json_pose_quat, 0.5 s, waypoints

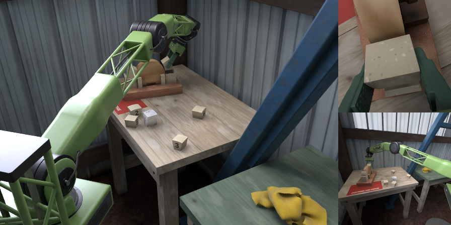R 1105 3 143, -28 47 -84, 85 52 0, 50. Base. Camera -512 -571 815, 82 29 -49, 31 -95 -4
{"arm": {"position": [1.105, 0.003, 0.143], "rotation": [0.248, -0.468, -0.837, -0.141], "gripper": 0.050}, "base": [0.000, 0.000, 0.000]}

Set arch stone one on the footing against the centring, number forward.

{"arm": {"position": [1.105, 0.002, 0.135], "rotation": [0.248, -0.469, -0.836, -0.137], "gripper": 0.039}}
